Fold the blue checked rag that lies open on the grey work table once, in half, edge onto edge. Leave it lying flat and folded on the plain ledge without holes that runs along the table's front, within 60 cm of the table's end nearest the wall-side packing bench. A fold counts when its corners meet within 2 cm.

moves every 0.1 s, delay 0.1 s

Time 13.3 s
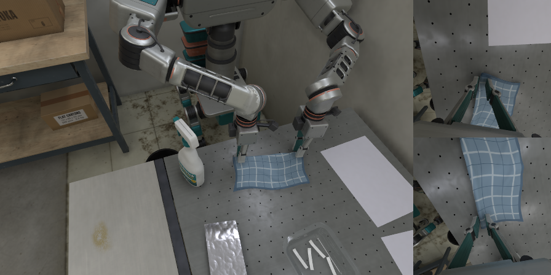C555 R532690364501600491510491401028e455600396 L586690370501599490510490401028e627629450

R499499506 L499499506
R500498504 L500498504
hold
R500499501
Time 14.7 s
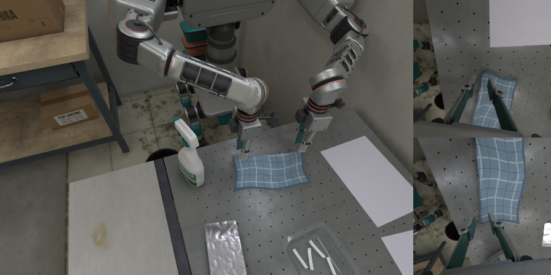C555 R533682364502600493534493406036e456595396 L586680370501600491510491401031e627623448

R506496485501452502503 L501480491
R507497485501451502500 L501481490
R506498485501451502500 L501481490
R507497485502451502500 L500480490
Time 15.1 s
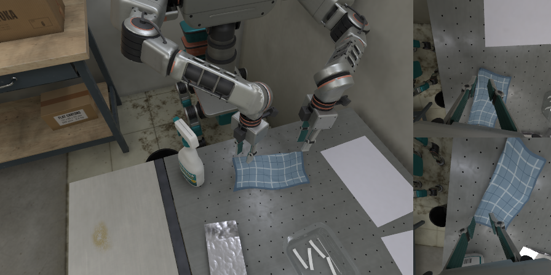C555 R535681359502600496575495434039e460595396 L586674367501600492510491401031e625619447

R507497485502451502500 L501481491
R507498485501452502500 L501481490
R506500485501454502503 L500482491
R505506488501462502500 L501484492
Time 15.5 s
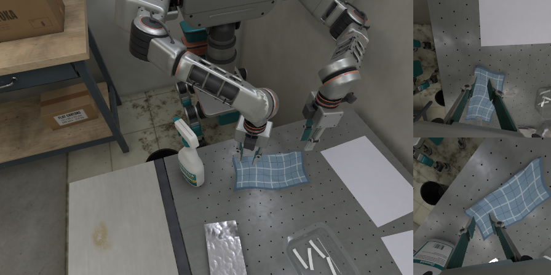C555 R537680355501600499598498480039e466595397 L587668365501600492510492401031e622615445

R503513491501473501500 L501487494
R502519496500484501500 L500491496
R500520498 L500495497
R500515499
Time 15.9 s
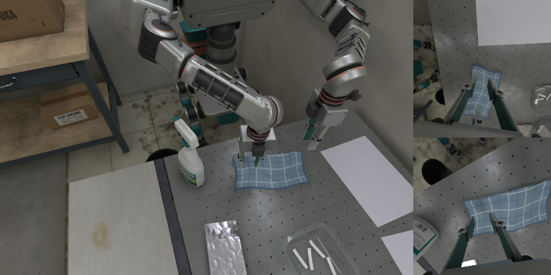C555 R538684352500600500600500509042e470598397 L587664363501600492510492401031e620612444

hold
hold
hold
R500501500
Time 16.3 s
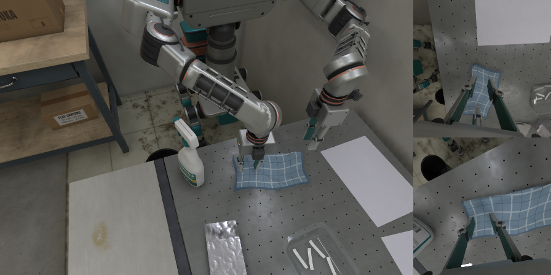C555 R538687352500600500599500510042e470599397 L587664362501600491510491401031e620612444

L500500500
hold
R500502500501502500500
R500503500501503500500
R500505499
R500506499
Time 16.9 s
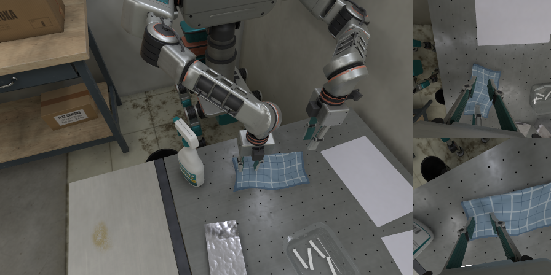C555 R538688352500600500600500508042e471600397 L587664362501600491510491401031e620612444

R500507499
R500507499
R500508499
R500508499
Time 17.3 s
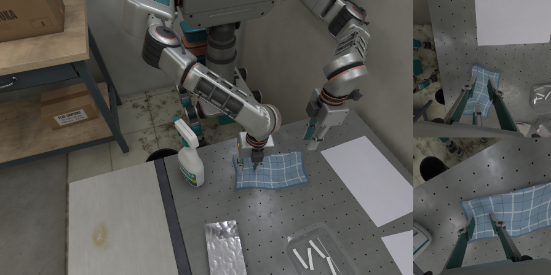C555 R538690351500600500600500507042e471601397 L587664362501600491510491401031e620612444

R500508500
R500508500
R500500500
hold
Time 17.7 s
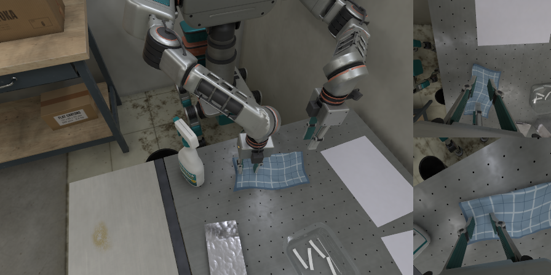C555 R538691351500600500600500507042e472602397 L587663363501600491510491401031e620612444

hold
hold
hold
hold
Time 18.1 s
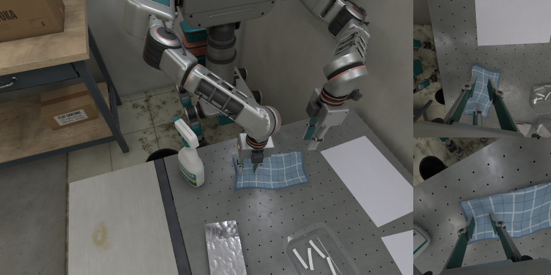C555 R538691351500600500600500507042e472602397 L587664362501600491510491401031e620612444

R500502500
R500504500500500500490
hold
R501504501500500500490
R499504501
R498504501500500500490
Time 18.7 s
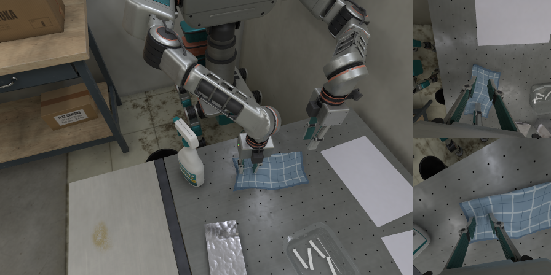C555 R538691351500600500600500507032e472602397 L587663362501600491510491401031e620612444

R499505500500500500490
R500505500500500500490
R500505500500500500490
R499506500500500500490
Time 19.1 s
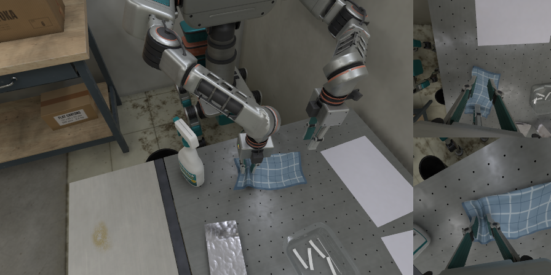C555 R538691351500600500600500507019e472602397 L587664363501600491510491401031e620612444

R500506501501500500491
R501506501501500500494
R500506501501500500495
R499505501
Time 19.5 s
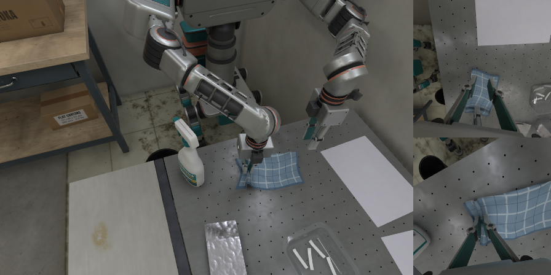C555 R538692351500600500600500507005e472602397 L587663362501600491510491401031e620612444

R499505500
R501505500
R501505501500500500500
R501505501500500500490
hold
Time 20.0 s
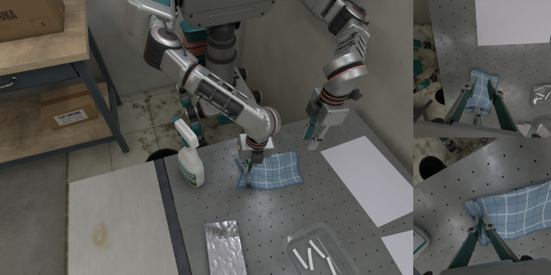C555 R538692351500600500600500507003e472602397 L587663363501600491510491401031e620612444

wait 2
R502497501
R505487501
R508472500500501499500
R512458499499502499500
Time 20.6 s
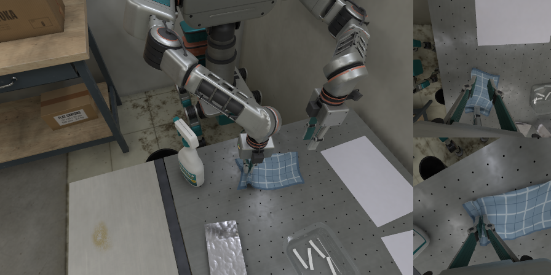C555 R539690351500600500600500507003e473601397 L587664362501600492510492401031e620612444

R515445497497505499500
R518438496496508498500
R521432493495511498500
R521429492494512497500
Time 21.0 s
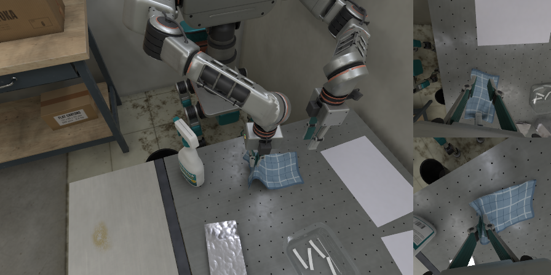C555 R544674350501600497600499502003e474591399 L587663362501600491510491401031e620612444

R518430490493513497500
R512435487493515496500
R501443481492517495500
R490451476490519493500
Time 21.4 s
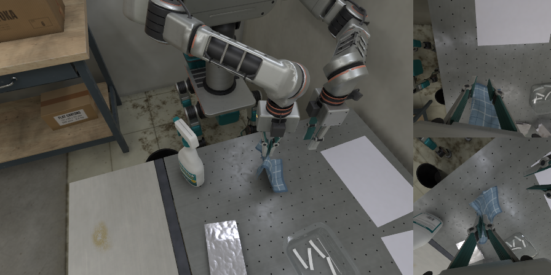C555 R549653347504599490599495488003e476581401 L587663362501600491510491401031e620612444

R481457471489520492500
R477461470488521491500
R475464469489521491500
R473469469489522490500
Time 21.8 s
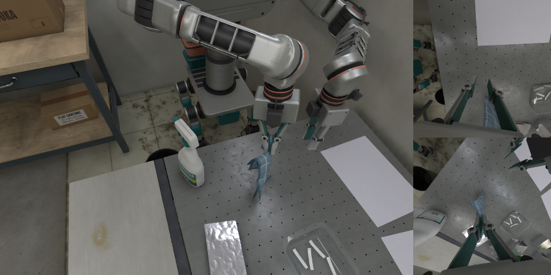C555 R544639339509597477594484468003e467574401 L587663362501600491510491401031e620612444

R470477469490522490500
R468485469491522489500
R466491470492521488500
R465495470493521487500
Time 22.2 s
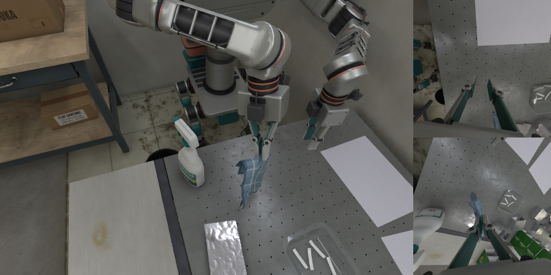C555 R535632329512593465581470450003e457573401 L587663362501600491510491401031e620612444

R465497470493521487500
R464497470494521487500
R462498471494521487500
R457498472495520488500
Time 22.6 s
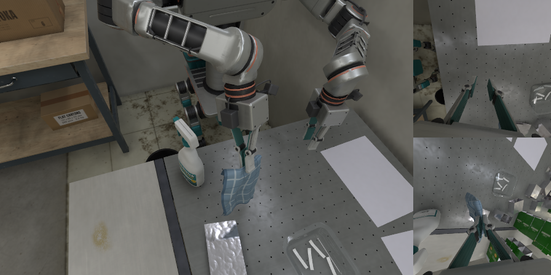C555 R524631320516588455564456436003e446575401 L587663362501600491510491401031e620612444

R447500473497518489500
R439501475499516491500
R432502476501514492500
R429502477501513492500
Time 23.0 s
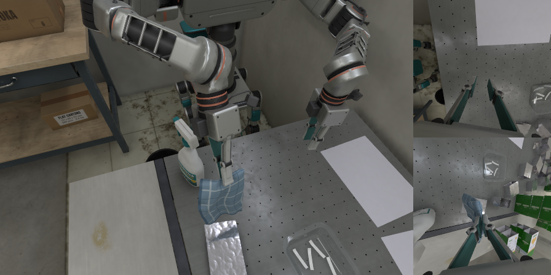C555 R508630312517585450545448427003e434578402 L587663362501600491510491401031e620612444

R427503477502513493500
R426503478502512493500
R425505479501510495500
R425506481500507496500
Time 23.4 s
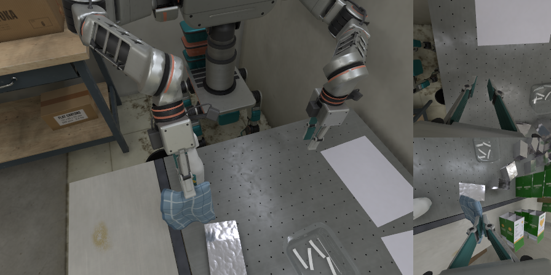C555 R486631305517585449531447421003e422582405 L587663362501600491510491401031e620612444

R424508484
R424509485499502499500
R425509486
R428509487498501500500
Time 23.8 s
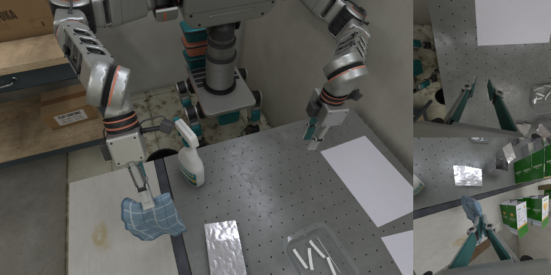C555 R463634299517584448526446420003e412586408 L587663362501600491510491401031e620612444

R435508488
R443507490
R455506492499500500500
R467504494499500500500
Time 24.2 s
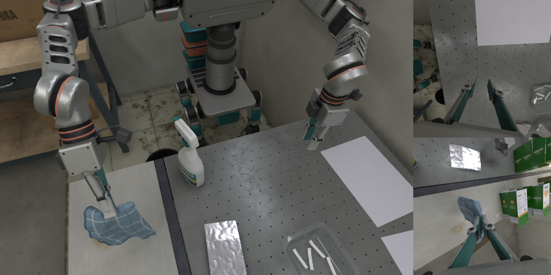C555 R443636296517583447525444421003e407589411 L587663362501600491510491401031e620612444

R480502497
hold
hold
hold
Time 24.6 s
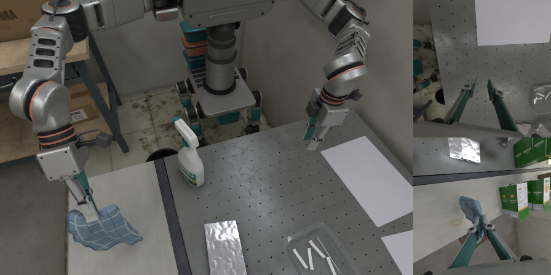C555 R436637295517583446525444421003e406590411 L587663362501600491510491401031e620612444

hold
hold
hold
hold
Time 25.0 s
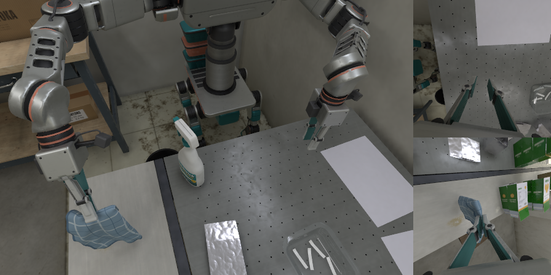C555 R436637295517583446525444421003e406590411 L587664362501600491510491401031e620612444

hold
hold
hold
R500500500500500499500
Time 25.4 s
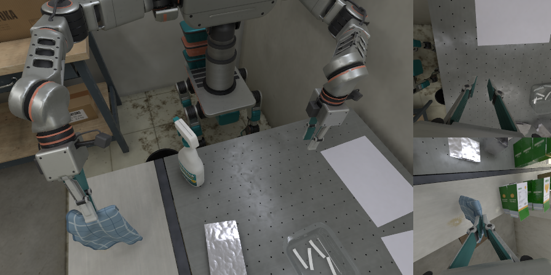C555 R436637295517583446525444421003e406590411 L587664362501600491510491401031e620612444

hold
hold
hold
R498509505502500501500
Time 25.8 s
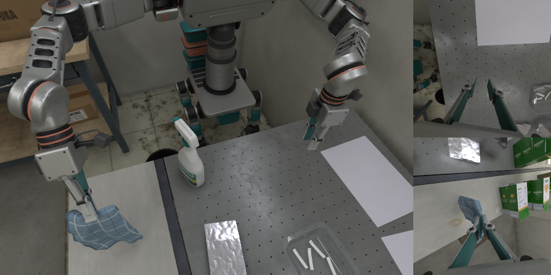C555 R436637295517583446525444421003e405590412 L587664362501600491510491401031e620612444

R495519512504500501500
R492531523507500502500
R489538532510500502500
R487542542513500503500
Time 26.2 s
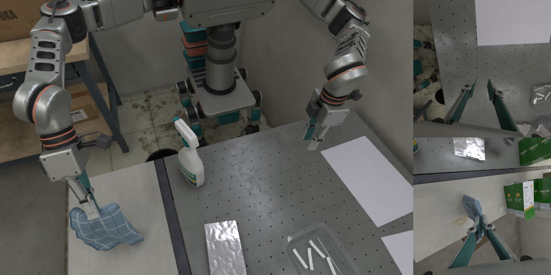C555 R434644300516586451526448418003e402592413 L587664362501600492510491401031e620612444

R484543549515500504500
R483544553516500505500
R483543556516500505500
R482541558518500505500e483501515
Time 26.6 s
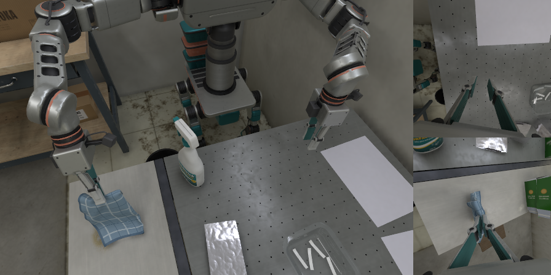C555 R429658315512593464528463412003e395594418 L587664362501600492510491401031e620612444

R482538559519500506500
R481535561521500506500
R481534562521500506500
R481532561522500506500
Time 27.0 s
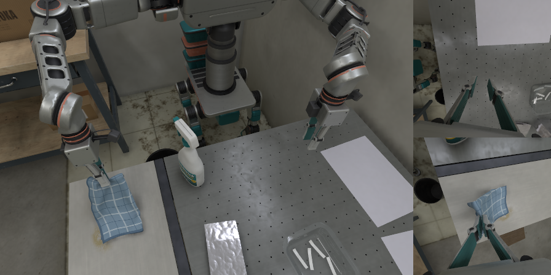C555 R424669333506598483530482406003e391595423 L587664362501600492510491401031e620612444

R482531558521500506500
R485531549520500506500
R488532537517500506500
R494534521513500504500
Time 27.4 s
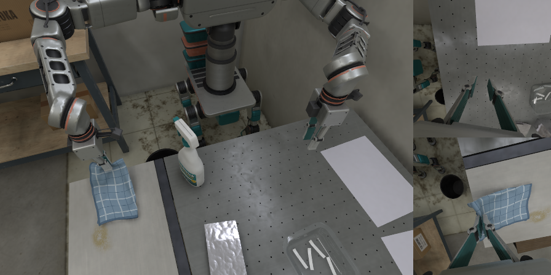C555 R419679349500600504530504405003e389596424 L587663362501600491510491401031e620612444

R498534507509500503500
R501531498
R502525494502500501517
R500516498
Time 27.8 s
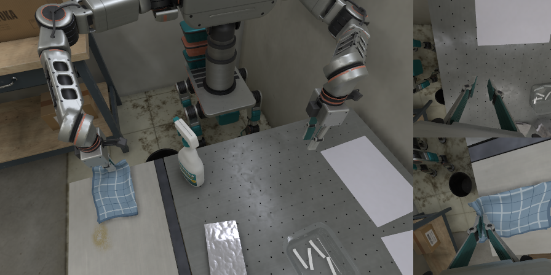C555 R418688351497599512530512405003e394599419 L587664362501600491510491401031e620612444

R499508504500500500537
R497503510
R496499512499500499500
R497489508494500498500
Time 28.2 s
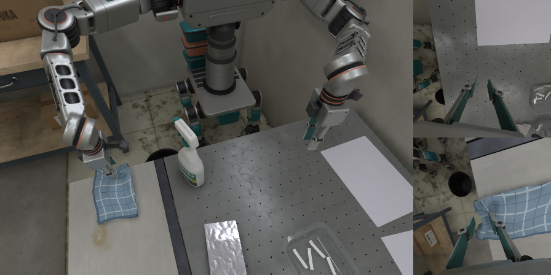C555 R418690353497599512530512405040e392600421 L587663362501600491510491401031e620612444

R499480500489500497492
R504478485484500495500
R509484472480500494485
R513491461478500493500
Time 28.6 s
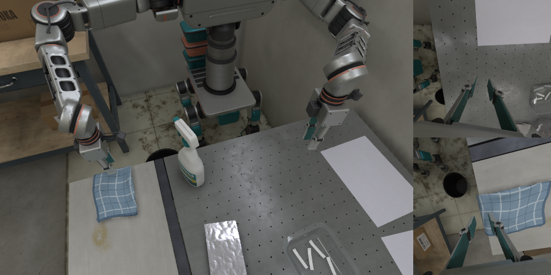C555 R418685350501600498530497405025e386599427 L587663363501600491510491401031e620612444

R514497456477500493495
R514500455477500492500
R514506458478500493500
R511514465481500494500e498507503
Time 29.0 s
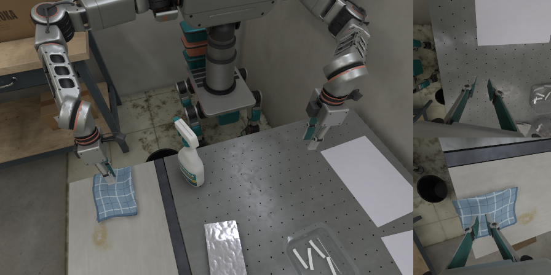C555 R422684337508596475529473408020e385602429 L587663362501600491510491401031e620612444

R509520471484500495500
R509518472489500496500
R510512468492500497500
R513505458494500498500
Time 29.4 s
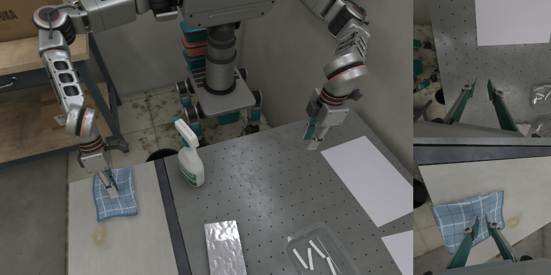C555 R425690328513591462527460413020e386604427 L587663362501600491510491401031e620612444

R516502450494500498500
R518501444495500499500
R519501441494500499500
R519501440494500499500
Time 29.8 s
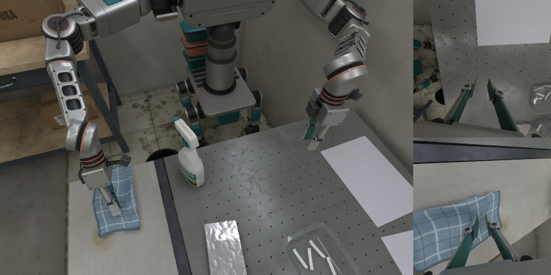C555 R430690312515589457527455415020e397606417 L587664362501600491510491401031e620612444

R519501440494500499500
R517501446495500499500
R514501455496500499500
R509501470
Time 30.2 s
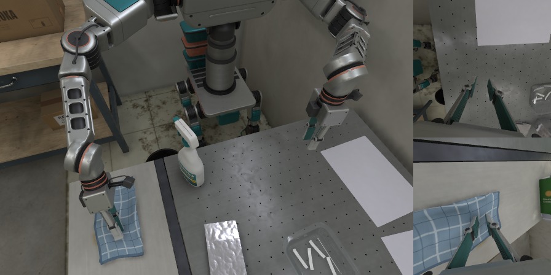C555 R436690295516587453526450417020e413612406 L587664362501600491510491401031e620612444

hold
R502501493498500500500
hold
hold
